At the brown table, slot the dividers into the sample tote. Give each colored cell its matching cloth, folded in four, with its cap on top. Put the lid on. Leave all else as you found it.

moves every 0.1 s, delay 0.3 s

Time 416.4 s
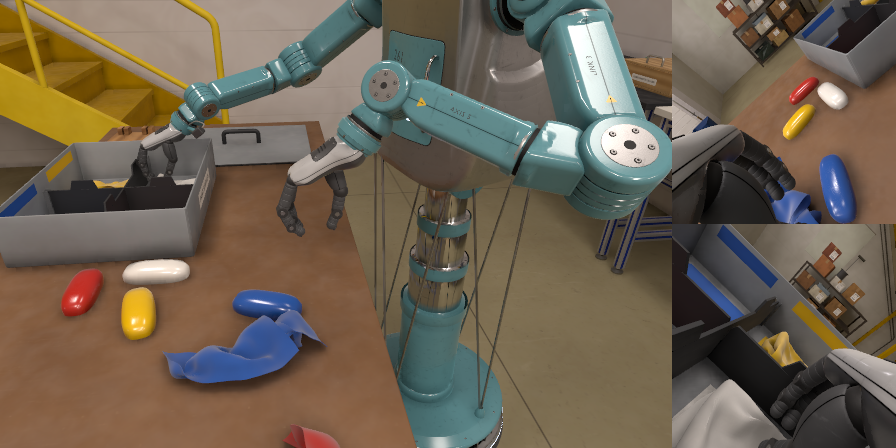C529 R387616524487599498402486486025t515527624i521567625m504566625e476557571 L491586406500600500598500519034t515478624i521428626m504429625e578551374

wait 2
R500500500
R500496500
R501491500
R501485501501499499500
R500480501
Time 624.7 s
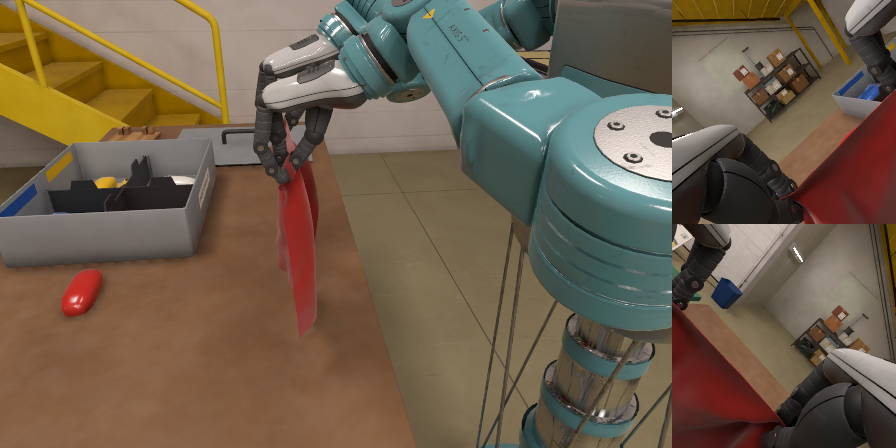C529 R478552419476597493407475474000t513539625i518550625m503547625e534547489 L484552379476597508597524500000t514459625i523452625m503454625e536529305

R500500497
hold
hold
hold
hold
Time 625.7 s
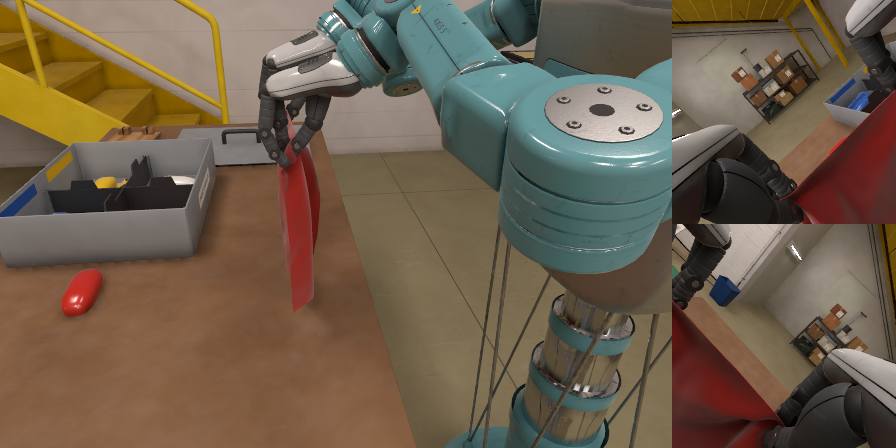C529 R478552429476597493407475474000t513539625i518550625m503547625e533547499 L483552389476597509597524500000t514459625i523451625m503454625e536529315

hold
hold
hold
hold
hold
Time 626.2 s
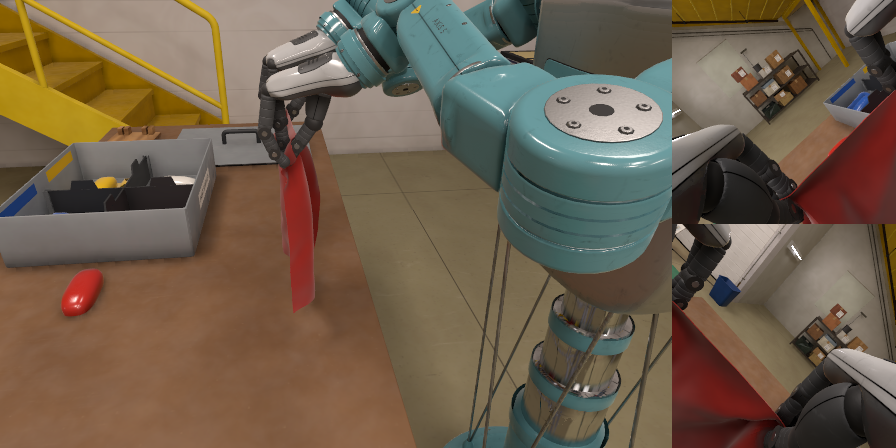C529 R478552429476597493407475474000t513539625i518550625m503547625e533547499 L483552389476597509597524500000t514459625i523451625m503454625e536529315

hold
hold
hold
hold
hold
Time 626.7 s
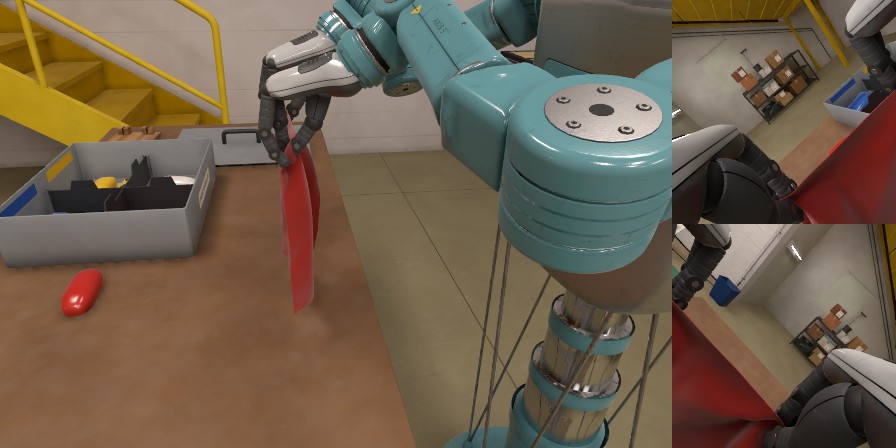C529 R478552429476597493407475474000t513539625i518550625m503547625e533547499 L483552389476597509597524500000t514459625i523451625m503454625e536529315

hold
hold
hold
hold
R502501499 L502501499
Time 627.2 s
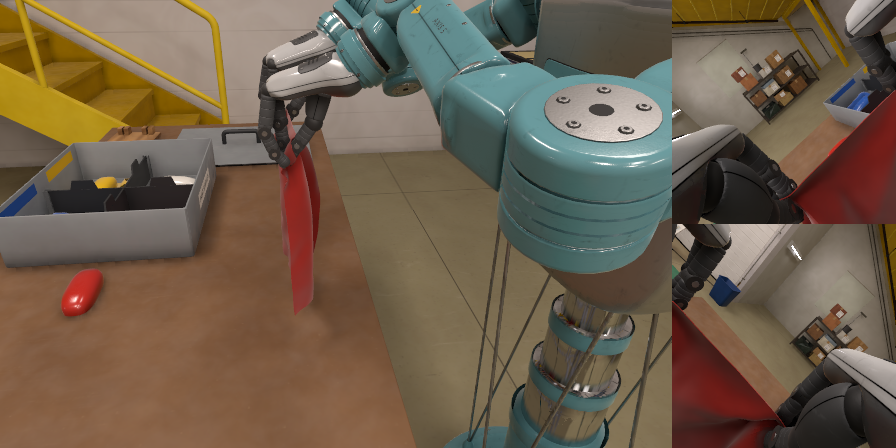C529 R478552429476597493407475474000t513539625i518550625m503547625e533547499 L483552389476597509597524500000t514459625i523451625m503454625e536529315

R505501498500500501500 L505501498499500501500
R508502497501499502500 L508502497
R511502496501499502500 L511502496499501502500
R513503495502499502500 L513503495498501502500
R516504493502499503500 L516504494498501503500
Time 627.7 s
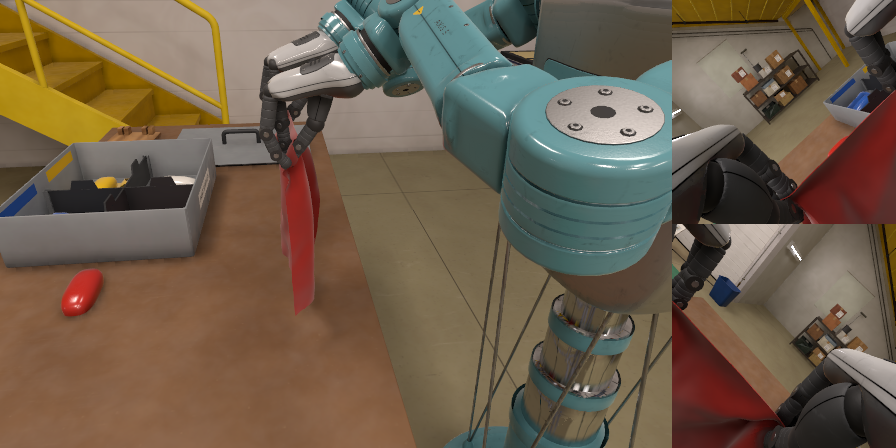C529 R479552428476597493407475474000t513539625i518550625m503547625e533547499 L484552389476597508597525500000t514459625i523451625m503454625e536529315

R519505492502499504500 L518505493498502503500
R521506492502499504500 L521506493497502503500
R521506491502499504500 L522506492497501503500
R520507491503499504500 L521507492497501504500
R518510491504499504500 L517510491497501503500
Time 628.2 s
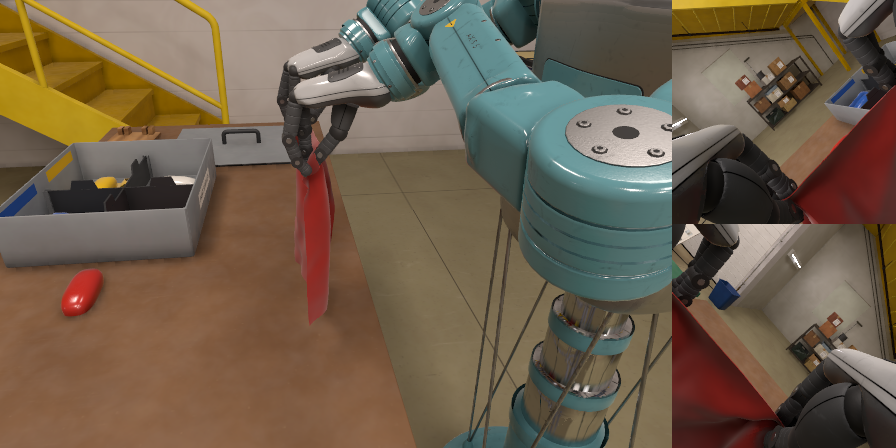C529 R486554425471596496409471471000t513539625i518550625m503547625e535550498 L491554386471596506596529497000t514459625i523452625m503454625e539531310

R515513490504499503500 L514513491496501502500e506502492
R511516490505499502500 L510516491496501501500
R507518489505499502500 L507518492496501500500
R501519491505500501500 L502519492496501499500
R496518492504500500500 L496518493497501498500
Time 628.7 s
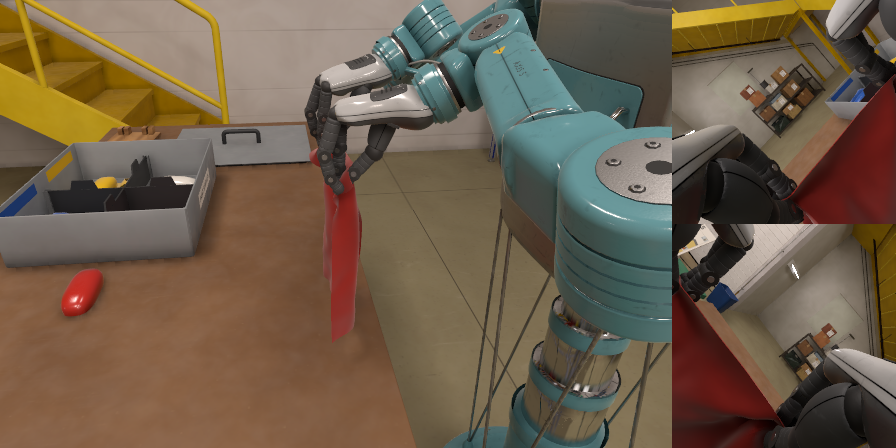C529 R495559421464593500412466468000t513539625i518550625m503547625e536554495 L501559381466594501594534493000t514458624i523452625m503454625e542534306

R490517495503500498500 L489516495498500497500
R485515496502500497500 L485515496499500496500
R482514497501500497500 L482515497500500496500
R481514497501500497500e496497499 L481515497500500496500
R481515497502500496500 L481514498500500496500
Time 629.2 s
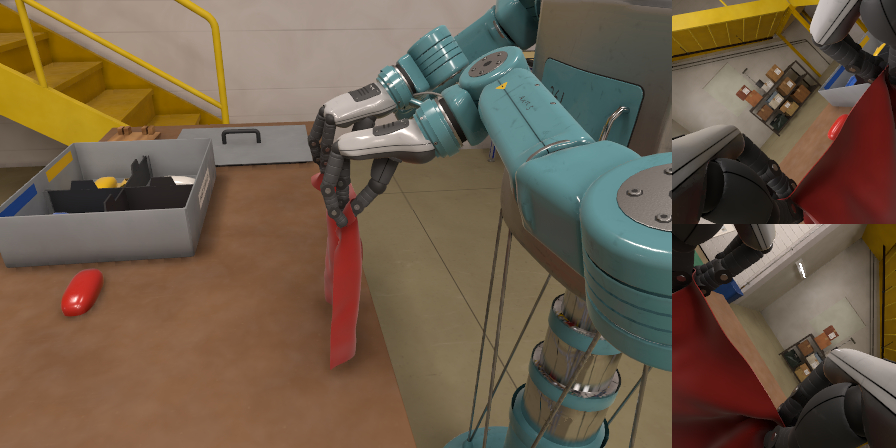C529 R495568417464593508412468464000t513539625i518550625m503547625e536558490 L501568377468595496594532490000t514458624i523452625m503454625e545536303

R481514497502500496500 L481514498500500497500e497498502
R481514497501500497500 L481514497500500497500
R481514497501500497500 L481513497500500497500
R481513497 L481513497500500497500
R481513497500500498500 L481513497500500497500
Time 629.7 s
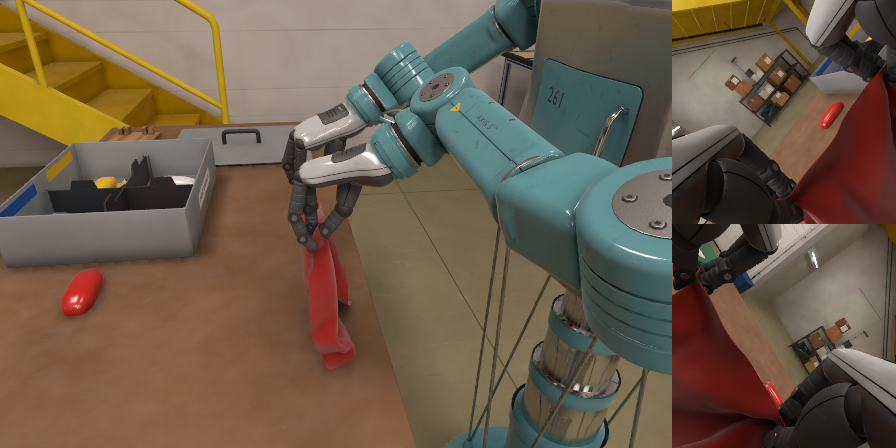C529 R486576415470595511410476464000t513539625i518550625m503547625e534557488 L491576376474597496596525490000t514458624i523451625m503454625e545537303

R481513498500500498500 L481513497500500498500
R480513497501500498500 L481513497500500498500
R480513497501500498500 L481514498500500498500
R481513497501500498500 L480513498500500498500
R481513497501499498500 L480513497500500498500
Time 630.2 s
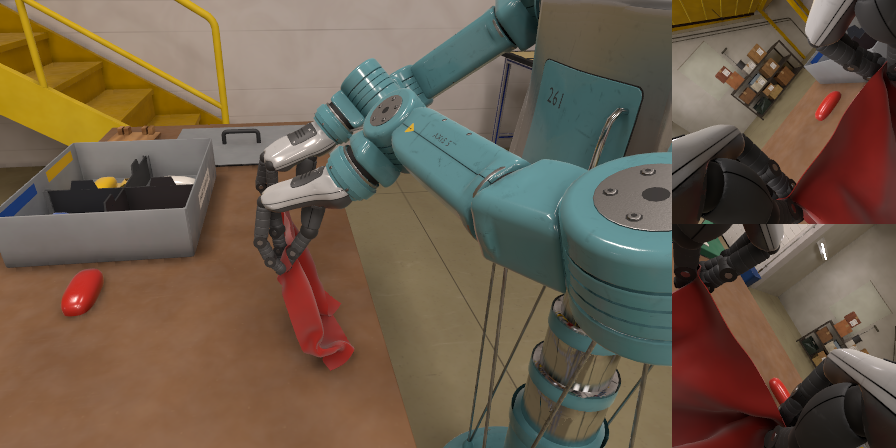C529 R476583414475596512409480464000t513539625i518550625m503547625e533557485 L481583374480598495598520490000t514458624i523451625m503454625e544537306

R481513497 L480512497e495498509
R480512497500500498500 L480512496500500499500
R480511497500500498500 L480510497499500498500
R479509497501500499500 L480510497
R478507497501500499500 L478507497500500499500
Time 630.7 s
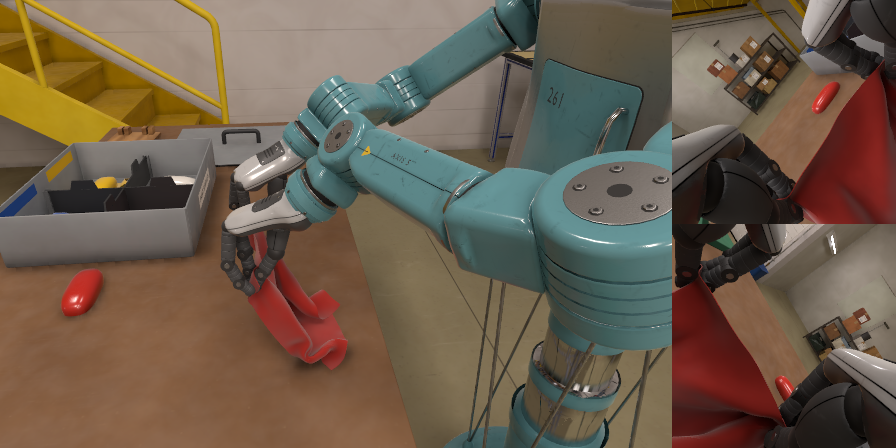C529 R465590412478597514409485463000t513539625i518550625m503547625e531556480 L471590373484599495598515490000t514458624i523451625m503454625e542538310

R478506496 L477506496500500499500
R478506496500500499500 L477505497500500499500
R479504497e491491487 L480505497
R482504498500500499500 L482504497500500499500
R486503498 L485503497
